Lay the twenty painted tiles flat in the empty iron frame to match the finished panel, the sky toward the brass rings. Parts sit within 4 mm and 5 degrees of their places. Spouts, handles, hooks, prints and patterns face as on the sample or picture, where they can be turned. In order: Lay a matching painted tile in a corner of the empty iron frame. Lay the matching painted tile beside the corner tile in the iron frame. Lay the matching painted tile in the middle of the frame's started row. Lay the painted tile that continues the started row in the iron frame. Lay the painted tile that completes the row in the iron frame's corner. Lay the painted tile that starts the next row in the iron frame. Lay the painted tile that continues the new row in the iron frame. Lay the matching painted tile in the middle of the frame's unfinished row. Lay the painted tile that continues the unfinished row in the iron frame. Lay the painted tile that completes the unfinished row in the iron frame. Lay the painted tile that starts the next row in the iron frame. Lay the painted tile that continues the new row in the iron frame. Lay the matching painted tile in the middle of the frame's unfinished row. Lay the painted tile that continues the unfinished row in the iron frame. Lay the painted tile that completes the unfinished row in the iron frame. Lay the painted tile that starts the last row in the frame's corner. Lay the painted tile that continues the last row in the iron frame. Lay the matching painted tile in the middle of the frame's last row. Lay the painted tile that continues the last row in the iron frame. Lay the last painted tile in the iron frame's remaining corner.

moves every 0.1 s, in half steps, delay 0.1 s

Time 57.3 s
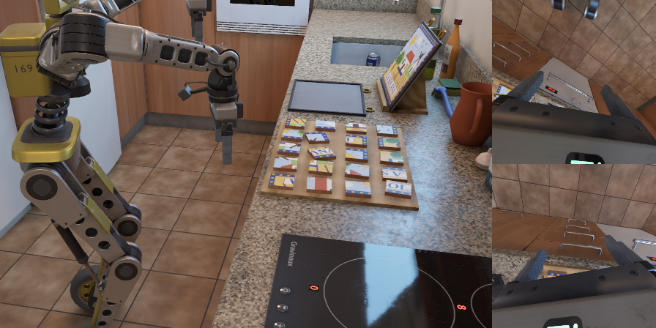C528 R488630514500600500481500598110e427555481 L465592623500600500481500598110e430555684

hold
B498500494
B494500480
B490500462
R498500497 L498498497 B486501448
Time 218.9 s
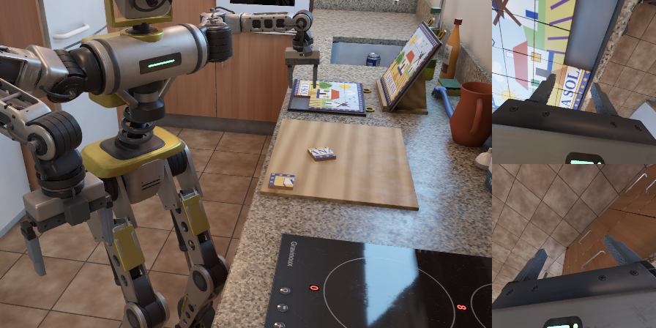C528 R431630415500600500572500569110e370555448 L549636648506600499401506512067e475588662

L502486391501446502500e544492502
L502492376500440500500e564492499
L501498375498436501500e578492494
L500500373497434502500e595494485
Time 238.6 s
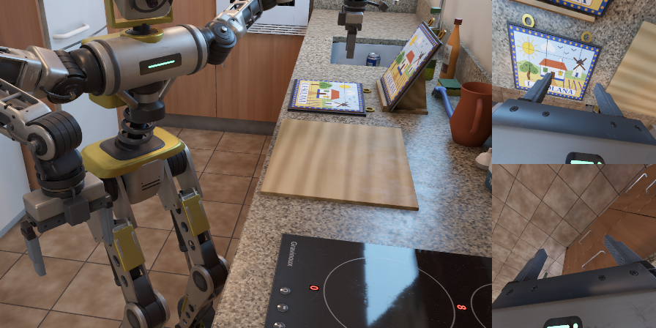C528 R431629415500600500572500569110e370555449 L581602629500600500484500401080e514562650

done
